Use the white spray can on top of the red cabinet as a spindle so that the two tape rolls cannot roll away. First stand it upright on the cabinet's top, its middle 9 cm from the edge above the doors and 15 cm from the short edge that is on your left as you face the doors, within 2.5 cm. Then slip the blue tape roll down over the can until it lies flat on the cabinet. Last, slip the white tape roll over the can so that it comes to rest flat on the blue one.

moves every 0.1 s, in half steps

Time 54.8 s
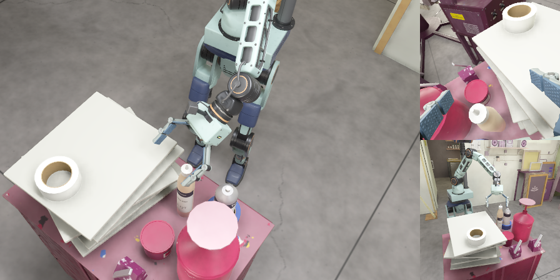C557 R489742391435564460447500585138e549659496

R393478514500506500500
R396482514
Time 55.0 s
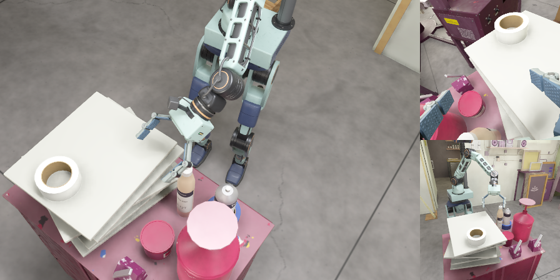C557 R477739392434565462450500586138e545659496

R397486515500498503500
R397488515498494501500
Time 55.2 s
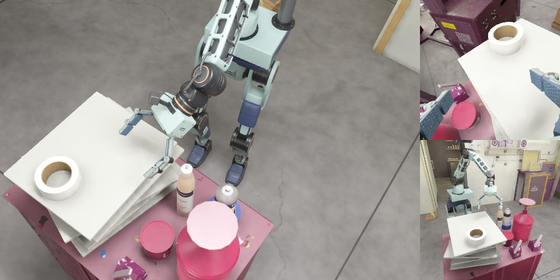C557 R466738394434565461449500586138e540659497

R392494516500490500500
R395498517500486500500
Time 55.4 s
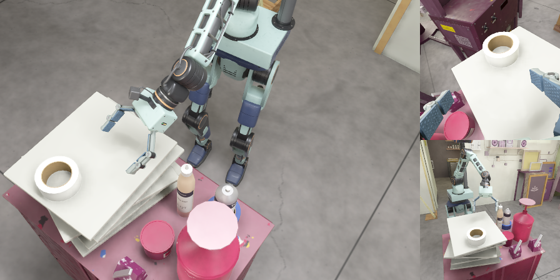C557 R454737396436565459446500584138e534659498

R400506510498486501500
R412512502498488501500
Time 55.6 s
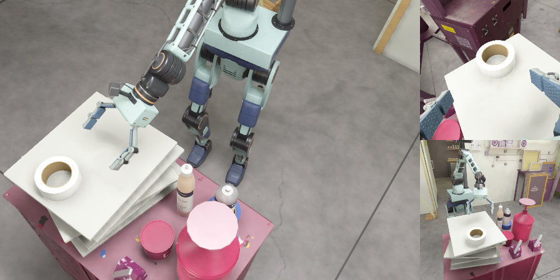C557 R443737397438564455442500581138e527660499

R429520495500492500500
R454520490
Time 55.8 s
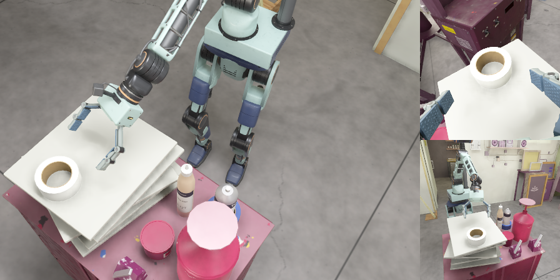C557 R435739397439565453439500579138e521662499

R479512491
hold
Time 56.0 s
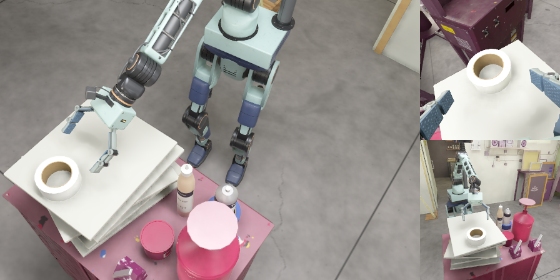C557 R432741396440565453439500579138e518664498

hold
hold
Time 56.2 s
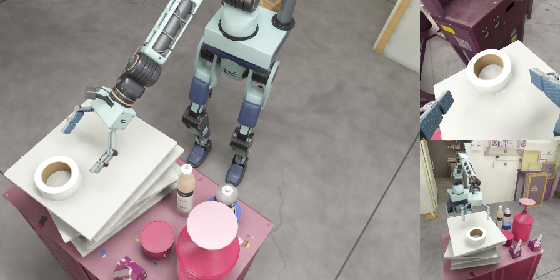C557 R432741396440565453439500579138e518664497

R491512492
R480524483
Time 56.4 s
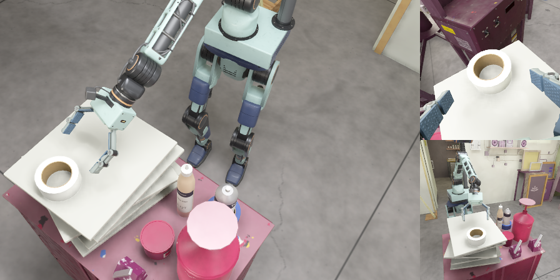C557 R432741395440564453439500579138e518665497

R465540472
R459546464
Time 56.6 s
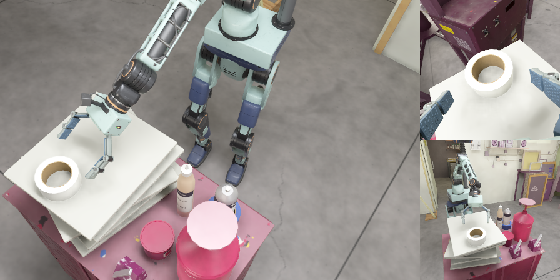C557 R428745393440565453439500579138e515669494

R459548464
R462540472
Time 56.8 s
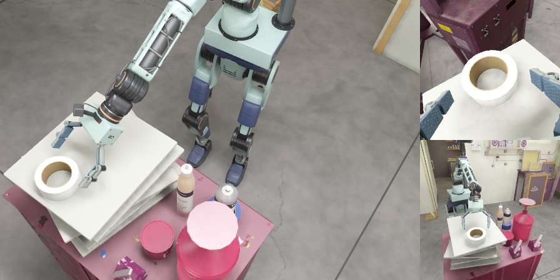C557 R424751389440565454439500579138e511675490

R473528481
R481518487
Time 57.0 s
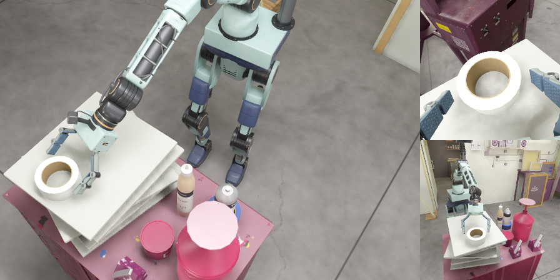C557 R420754386440565453439500579138e508679488

R491508492
hold
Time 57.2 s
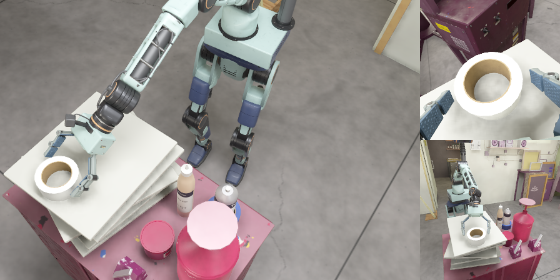C557 R419755385440565453439500579138e507681487

hold
R501500502498500501460
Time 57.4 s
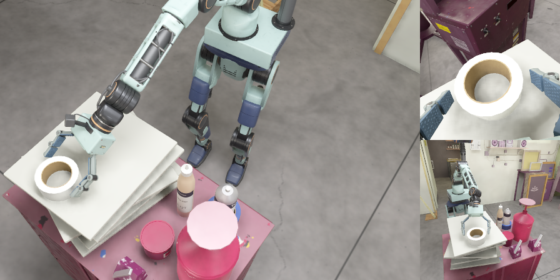C557 R419755385440565453439500579138e507681487

R500502500498500501460
R500500500500500500460
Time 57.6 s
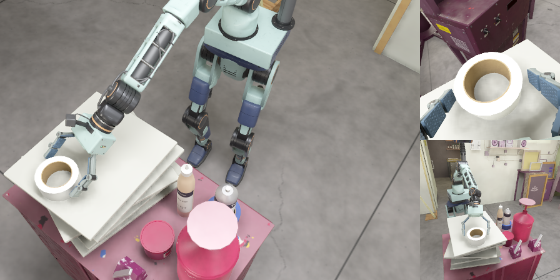C557 R419755386439564453439500579127e507681487

R500500500500500500460
R500500500500500500460
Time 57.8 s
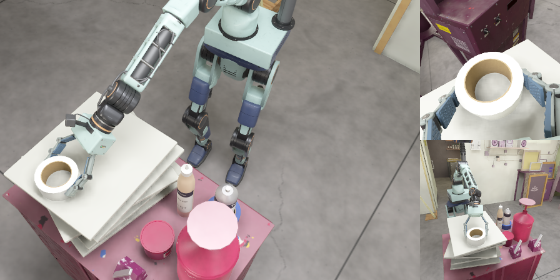C557 R419755386439564453439500579108e507681487

R500500500500500500490
R500500500500500500490
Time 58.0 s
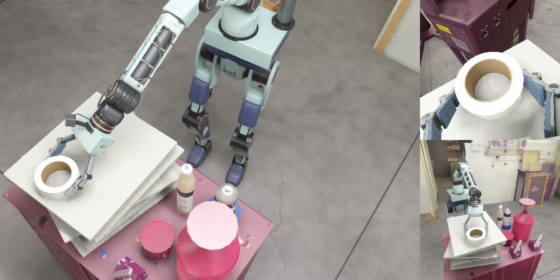C557 R419755386439564453439500579108e507681487

R500500500500500500490
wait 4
R502484499
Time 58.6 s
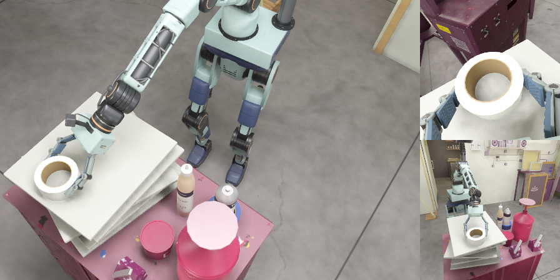C557 R419755386439564453439500579107e507681487

R507468499500498500500
R526448499e506472519
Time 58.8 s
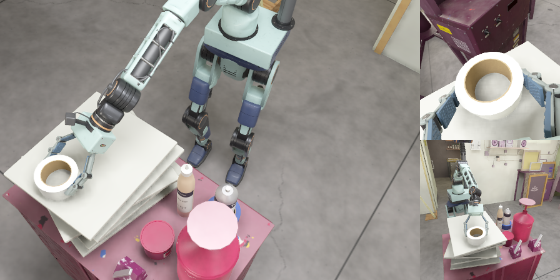C557 R420752385440564453438500579107e507679488

R550440499
R574442497
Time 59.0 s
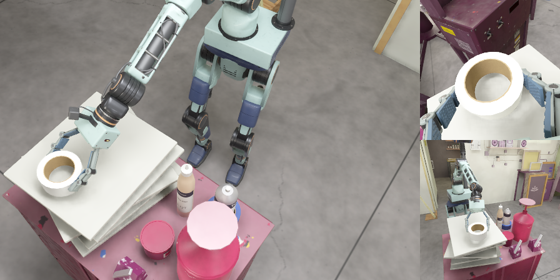C557 R425746385440564452438500579107e510675490

R591446495502498499500
R597454496
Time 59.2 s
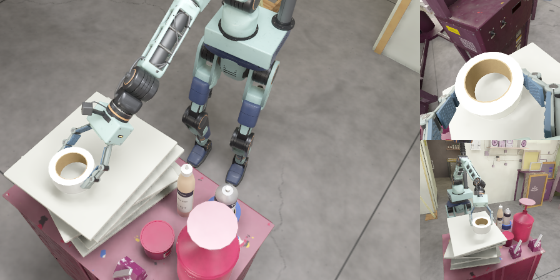C557 R432742385440564452438500578107e516670492

R598460494500498500500
R601464494
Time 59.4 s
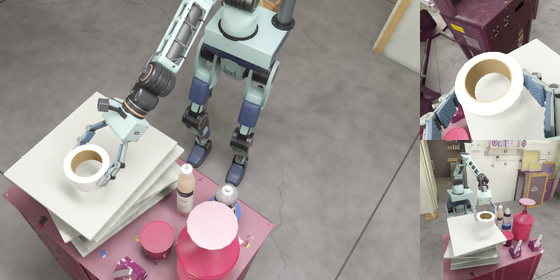C557 R445736384441564452437500578107e522666494

R602466496500498500500
R602468496
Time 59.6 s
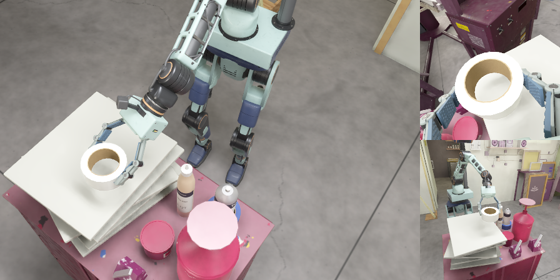C557 R456732383441564451436500577107e529662495

R601472497502496499500
R602476496
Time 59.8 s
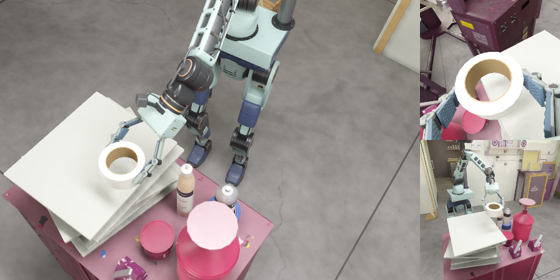C557 R467729383441564451436500576107e534659497

R604478497500496500500
R607478498500494500500
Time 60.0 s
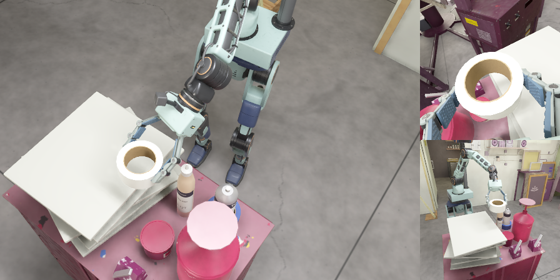C557 R479727382442564450434500576107e539657499

R605482499500494500500e529484518
R604486497500494500500
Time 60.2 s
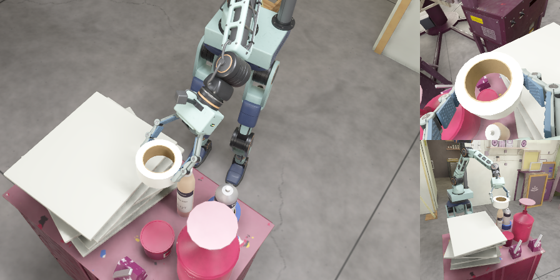C557 R490725382443564448433500574107e543655501

R604490497500494500500
R608496499502494499500
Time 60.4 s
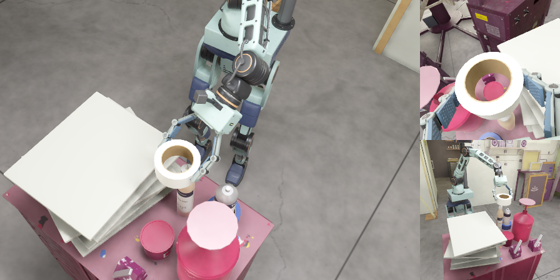C557 R498724382444564447432500573107e546654503

R608506502502496499500
R602524504500496500500
